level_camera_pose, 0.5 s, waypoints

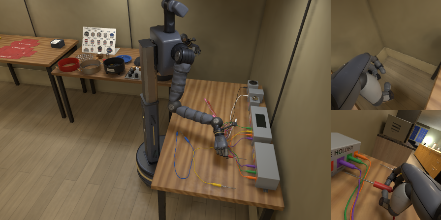R 356 1142 1040, 28 86 -42, -20 -38 -90, 2, tips 18 33 107, 18 57 109, 6 45 63, -10 43 56, -22 42 51. L 278 1007 2146, 24 94 -25, -72 0 -70, 12, tips 17 -27 107, 17 -66 108, 6 -44 74, -10 -40 66, -21 -39 60. Base. Camera 2032, -1 60 80, 100 1 0
R589785510528586458480462410002t500500500i500500500m500500500r500500500l500500500 L570752786524594475428500430012t500500500i500500500m500500500r500500500l500500500 B500500500

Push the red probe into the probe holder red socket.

R592787509528586458480462410000t500507497i502492496r499499500l501500501 L570752786523594475428500430012
